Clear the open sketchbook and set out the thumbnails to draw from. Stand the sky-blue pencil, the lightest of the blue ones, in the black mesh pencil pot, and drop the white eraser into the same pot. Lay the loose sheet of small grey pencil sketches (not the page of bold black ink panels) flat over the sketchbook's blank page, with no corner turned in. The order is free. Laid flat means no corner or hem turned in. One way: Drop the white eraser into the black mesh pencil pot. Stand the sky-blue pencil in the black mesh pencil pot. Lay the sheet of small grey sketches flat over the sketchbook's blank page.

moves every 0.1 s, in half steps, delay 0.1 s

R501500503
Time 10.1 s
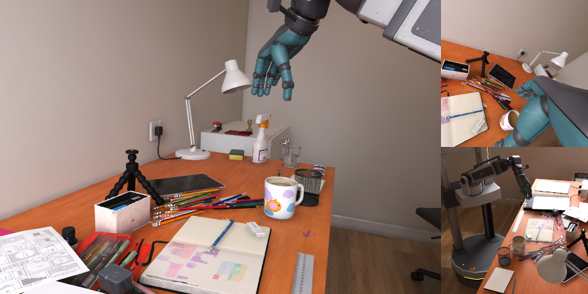C511 R526506420500600500459500591093t515490622i521603619m504605623r487605619l472601598e557466381

Rm500499500
Ri498500500m500485501r500493502l500498501
Ri496500500m500461494r500464501l501481507
Ri495500500m501442477r501442485l504457503
Rm502449466r503439464l509440482
Rm502470470r504461461l509451468
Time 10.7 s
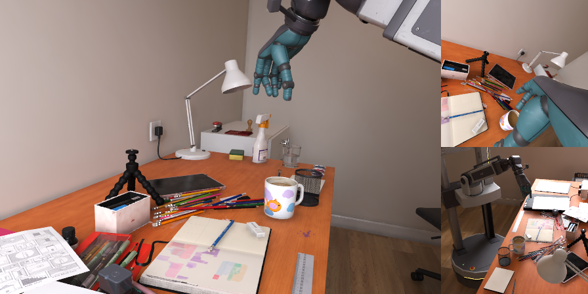C511 R526506420500600500459500591068t515490622i516603619m505543598r490540599l477548596e557466381

Ri499500500r503483472l507474470
Rm501497493l503492483
Rr500499494
R501504504500494500500t500504500i500497501r500500497
R501510504500486500500t500508500i500494502l501500499
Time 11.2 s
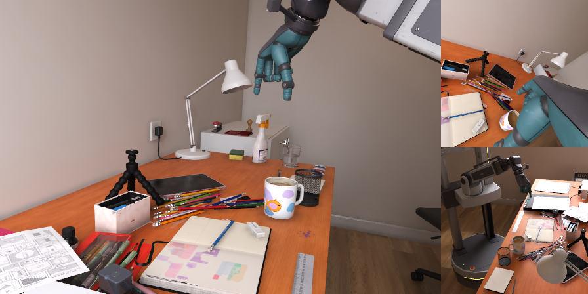C511 R526507420500600500456500590062t515492622i516602619m506537587r491532579l481532571e558467381

R502526507500476500500t500510500i500491503
R501546511500464500500t500510499i499490502
R500566513500456500500t500510496i499490497
R499580515499450502500t500511489i500490492
R499590515499448502500t500510487i500490487
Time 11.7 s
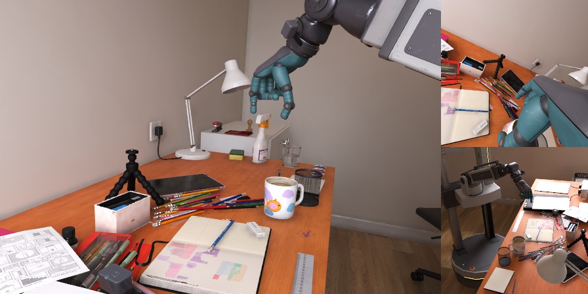C511 R526523422500600500426500567037t515510615i515586616m506537587r491532578l482532571e563478388

R501596515500446500500t501510489i501490487
R501600515500446500500t501509492i501490491
R499602516500448500500t501506497i502492496
R499602516500448500500t501505497i501498498
R499604516500448500500t500504498i500497499
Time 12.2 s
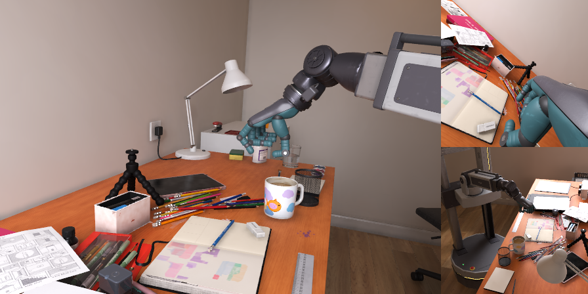C511 R525550426500600500403500523020t517521605i517574605m507537587r491532578l482532571e567500401

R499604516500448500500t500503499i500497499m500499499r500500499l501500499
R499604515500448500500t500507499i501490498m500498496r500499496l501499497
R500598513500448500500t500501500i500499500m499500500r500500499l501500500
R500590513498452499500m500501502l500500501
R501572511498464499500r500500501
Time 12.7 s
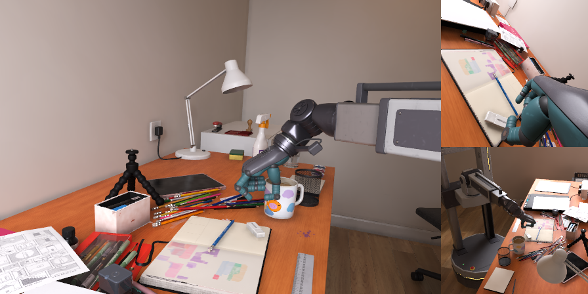C511 R525577429500600500403500477014t517524604i517571605m506536586r491532578l482532570e564522417

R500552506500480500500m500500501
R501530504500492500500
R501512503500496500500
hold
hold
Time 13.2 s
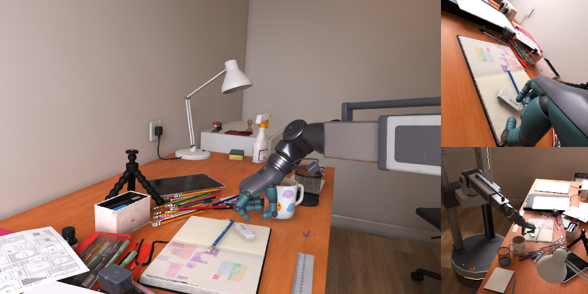C511 R525582430500600500405500470015t517524604i517572605m506536587r491531578l482532570e563529421

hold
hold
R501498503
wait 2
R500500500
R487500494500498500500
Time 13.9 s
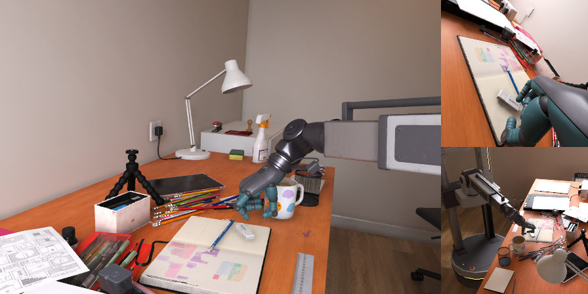C511 R525582429500600500405500470015t517524604i517572605m506536587r491531578l482532570e563528421

R475504486500494500500
R472518482500492500500
R475534486500492500500
R486538491
R496534499
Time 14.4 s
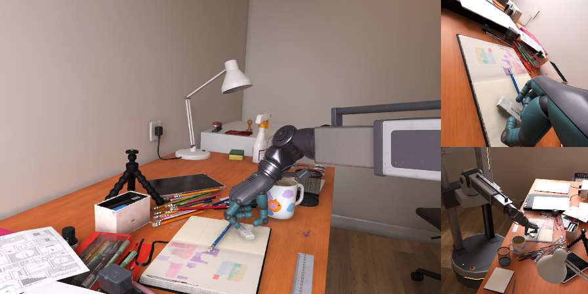C511 R519589426500600500406500465015t517524604i517572605m506536587r491531578l482532570e557533419

R499520502
hold
hold
R502502501t501502500i500500502
R502500501t501505500i500497502
Ri500497501
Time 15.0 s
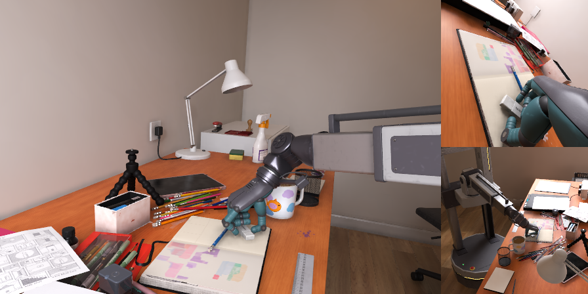C511 R518590426500600500406500465012t517526604i517570605m506536587r491531578l482532570e557535419

Rt500504499i500496500
Rt500502500i501495500
Rt500502500
Rt500502500i501496500
Rt500502500i500496500
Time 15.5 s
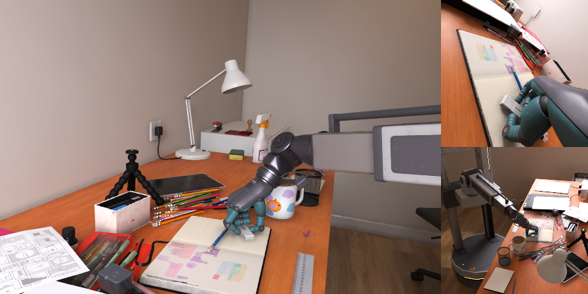C511 R518590426500600500406500465006t517530604i518565605m506536587r491531578l482532570e557535419

Rt500499500i499500500
R503500503t500500499i500498499m500500499r500500499l501500500
R503494503t501503498i501496498m500498496r500499496l501500497
R501484503t501506497i501494497l502499496
R502476501i501495498m500498496r500499496
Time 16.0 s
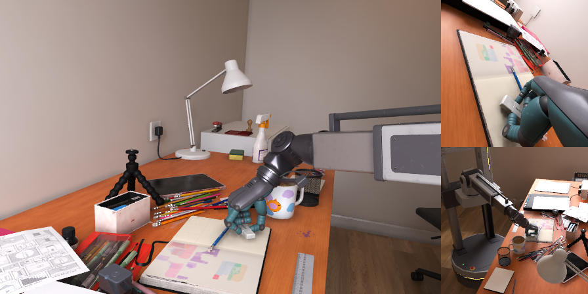C511 R519588426500600500406500465004t518530603i518564604m506534583r492531575l482531567e557534419

R502470501t500506498i501494498m500498496r500499496l502500496
R501468503m500498496r500499496l502500496
R499472502m500499496r500499496
R499482502t500506497i501494497m501499496r500499496l501499496
Rm501499496r500499496l500499496
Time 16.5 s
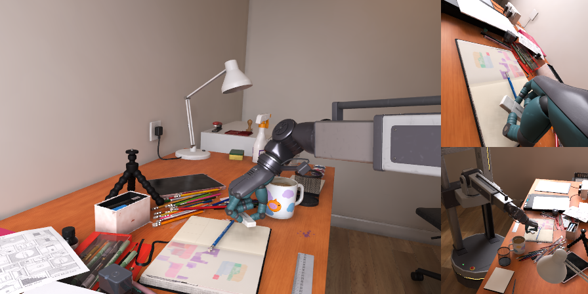C511 R518582426500600500406500465002t518531604i518563604m507532578r492529571l484531562e557528419

Rm500499496r500499496
Rm500499496r500499496l500500498
R502498501
R505482504m500500497r500500497l500501499
R511462512500502500500
R524444529500508500500
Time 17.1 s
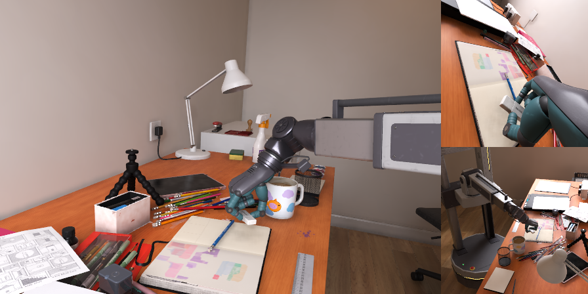C511 R519577427500600500406500466001t518531604i518564604m507531572r492528566l483531557e558524419

R541434549499512502500m500501498r500501497
R554438566499516502500
R563448577498518499500
R569458586499518497500
R573468587500516500500
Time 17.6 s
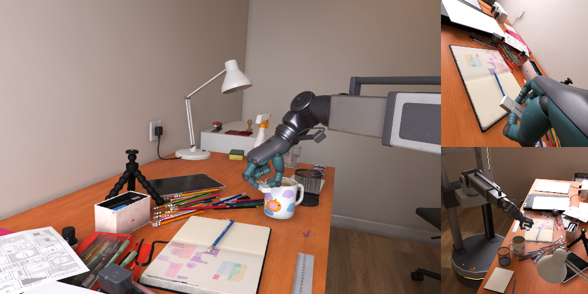C511 R532563442500600500402500478002t518531604i518564604m507532570r492529564l483531557e571512432

R573476587500516500500
R573482587501516498500
R574488589501516498500
R574494589500516500500
R574500589500518500500
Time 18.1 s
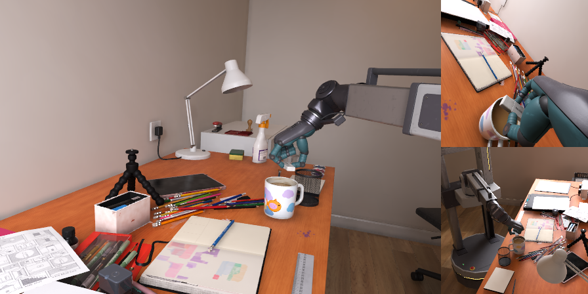C511 R554558468499600499400499495002t518531604i518564604m507532570r492529564l483531557e589508450

R574506589503518499500
R569518584503518499500
R562528575501516498500
R542534552500510500500
R522534528
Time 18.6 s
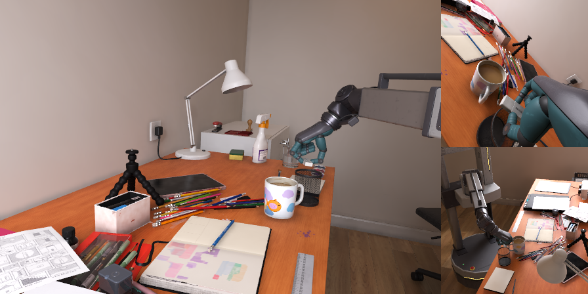C511 R571563488499600499400499509002t518531604i518564604m507532570r492529564l483531557e603513465

R509522511503502499500
hold
hold
hold
hold
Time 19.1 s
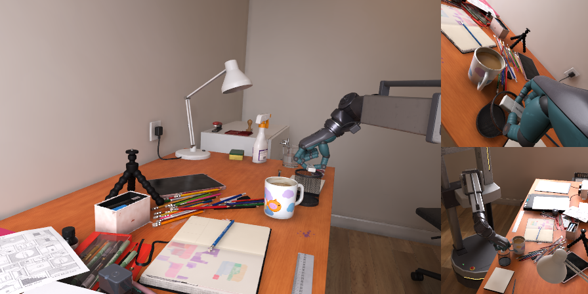C511 R572566489500600500401500510002t518531604i518564604m507532570r492529564l483531557e604515466

hold
hold
R498500499
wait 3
Rt500503499i500497499r500500499
Rt501500500i500501500r500501500l501500500
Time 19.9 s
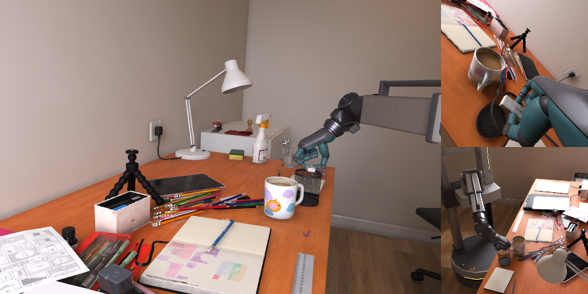C511 R572566489500600500401500510002t517531604i518564604m507532570r492529564l483531557e604515466

Rt500499500r499500500l499500500
Rr500500499l499500500
Rt499498500i500500499r500500499l500500501
Rt500498500i500501500l501500500
Rt499494500i499505500m500500501r500500501l501500501
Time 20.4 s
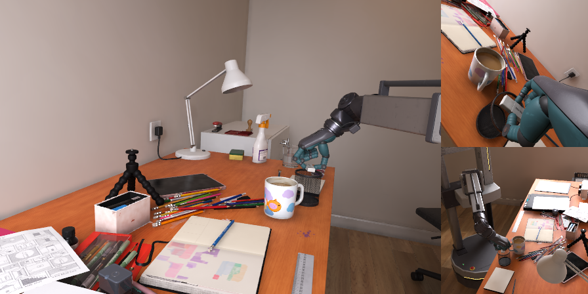C511 R572566489500600500401500510005t517529604i518566604m507532570r492529564l482531557e604515466

Rt500495500m500501508r500499505l500500506
Rt500497500m500501511r499501510l500500505
Rm499503513l500501509
Rr499501506l500502507
Rm500503506r500502505l500502507
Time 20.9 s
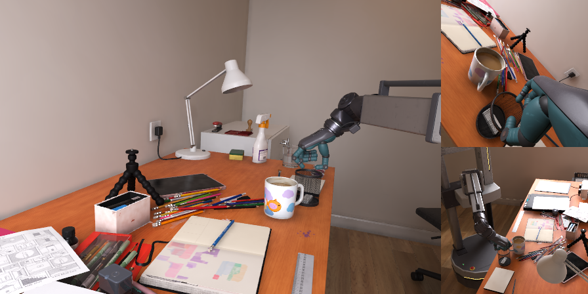C511 R572566489500600500401500510013t517524604i517570605m506535583r492530574l482531566e604515466

Rr500501503l500500504
Rm500501502r500501502l500500503
hold
R497492497t500504500i500497501
R489480490500502500500t500505499i500496500m500500501
R469472473500506500500t500502499i500500501
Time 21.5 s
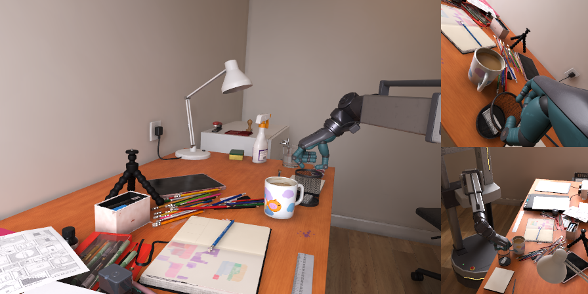C511 R571564488500600500401500511010t517527604i517568605m506536586r492531578l482532570e603513464

R445472450500508500500t500505498i501495498m500500499r500500498l501500500
R428480432500510500500t500499500i500498500m500501500r499500500l500500501
R421490426500510500500t500500501i500499500
R417496425499510502500t501504499i501494498m500499499r500499498l500500499
R415502424499508502500t500500501i500499500m500500501r501500500l500501501
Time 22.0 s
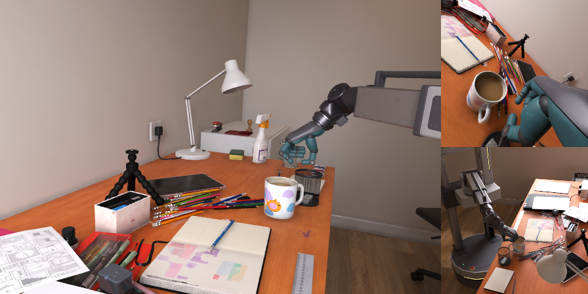C511 R552559471500600500402500519006t518530604i518565605m506536586r491531578l482532570e587509445

R415508424499508502500t500500501i500501500
R416512422499510502500t500498501r500500501
R417516425500510500500
R417522425500508500500
R419530425499508502500
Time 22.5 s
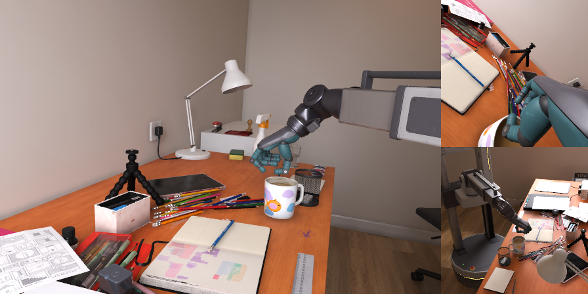C511 R529563450501600500404500528007t518529604i518566605m506537587r491531579l481533571e568512424

R421536428499510502500r500500499
R425546433499510502500
R437558442499508502500
R453558457499506502500
R474550477
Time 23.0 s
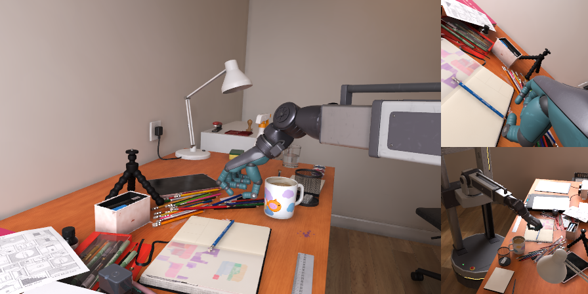C511 R511575434500600500406500535007t518529604i518566605m506537587r491531578l481533571e553523408

R490534491
R501516498
hold
hold
hold
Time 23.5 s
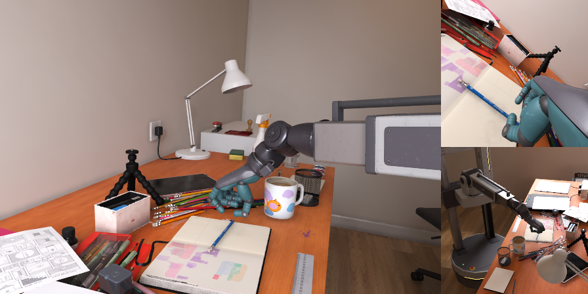C511 R509581432500600500407500536007t518529604i518566605m506537587r491531578l481533571e552527407

hold
hold
R503498505
hold
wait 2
R500520500
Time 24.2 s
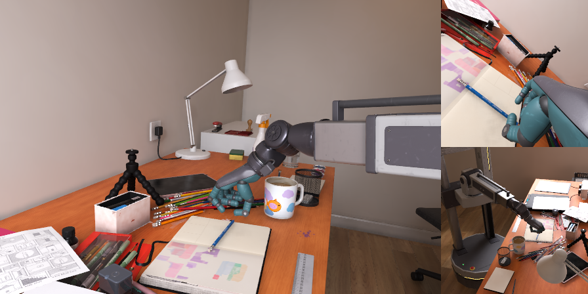C511 R509581432499600500407500536007t518529604i518566605m506537587r491531578l481533571e552527407

R501538498
R501544498
R501542496
R501526498
R502510501501500498500
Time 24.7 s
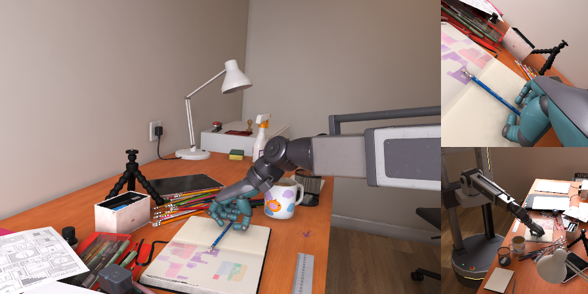C511 R509590431499600500407499536007t518529604i518566604m506537587r491531578l481533571e552535406

Ri500500501
hold
Rt500502500
Rt499505500i500496501
hold
Ri500496500
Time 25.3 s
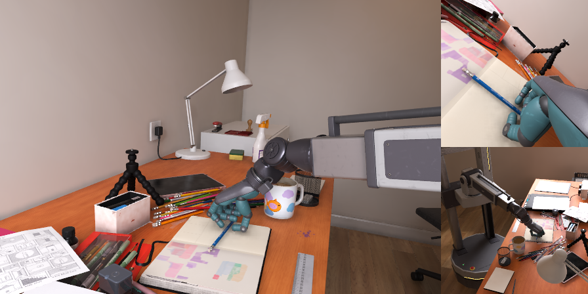C511 R509590431500600500407500536002t517533604i518563604m506537587r491531578l481533571e552535406

Rt500502500i500496500
Ri501496500
Rt501502500i501496500
Rt500503500i500496500
Ri500496499
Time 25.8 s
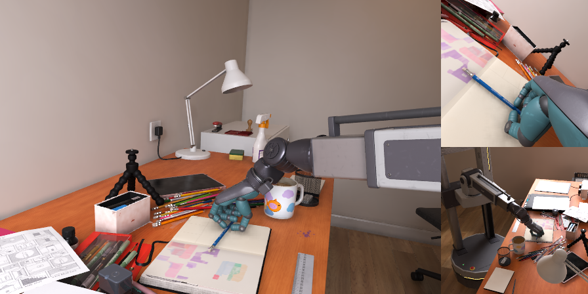C511 R509591431500600500407500536000t517537604i519557603m506537587r491531578l481533571e552535406

Rt500503500i500496499
Rt500503500i500496499
Rt500500499i500499499m500500499l501500500
Rt501502498i501497498m500498496r500499496l501499497
Rl502499496
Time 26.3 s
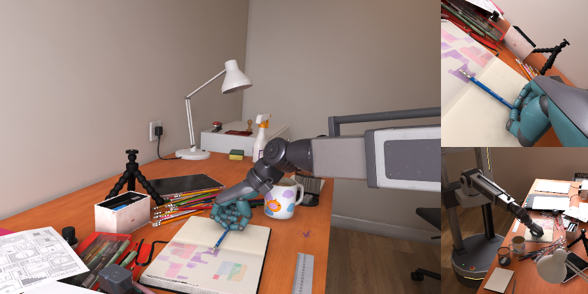C511 R509591431500600500407500536000t517538603i519555603m507536586r491531578l482532570e552535406

R499498502t501503499m500498496r500499496
R499490502t500503499i500497498m500498496r500499496l502499496
R501480503i500497499m500498496r500499496l501499496
R502468501t500503499m500499496r500499496l501499496
R502462501m500499496r500499496l501500497
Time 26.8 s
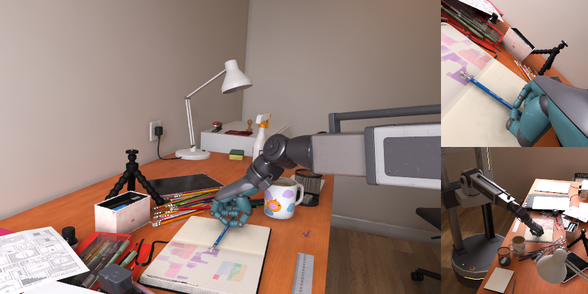C511 R509586431500600500407500536000t518539603i520554603m507533579r492529571l483530563e552532406

R501458503t500504498m500499496r500499496l501500497
R501462503i501496498m500499496r500499496
R501478503
Rm500500497r500500497l500501499
hold
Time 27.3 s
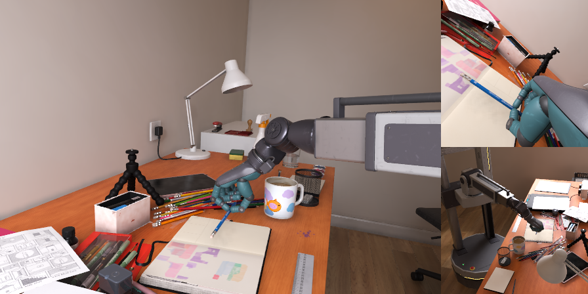C511 R509579431500600500407500536000t518539604i520554603m507532575r492528568l483531559e552526406

hold
hold
Ri500497498m500500499r500501498
R500500500
hold
hold
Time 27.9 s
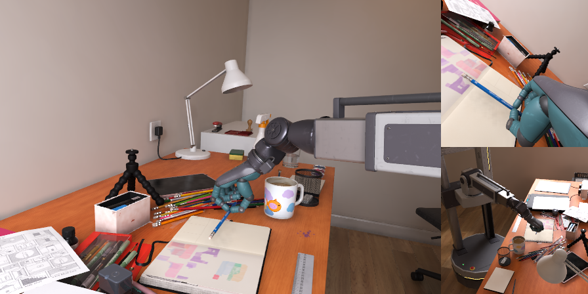C511 R509579431500600500407500536000t517539604i520554603m507532573r492529566l483531558e552526406

hold
R503482503
R508462507
R519440519505502497500
R532426531513504492500
R545422544523506488500
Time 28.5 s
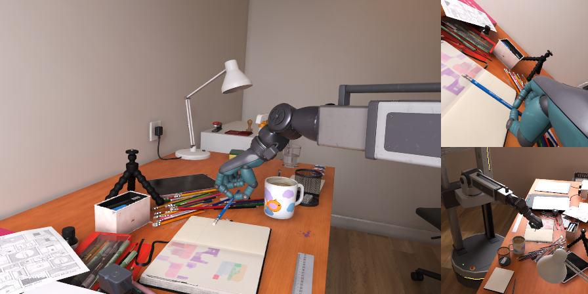C511 R514565436504600507407501538000t517539604i520554603m507532573r492529566l483531558e554516406

R556426554526506485500
R562436560528506486500
R565442565528506484500
R567448566530506485500
R568454569530506485500
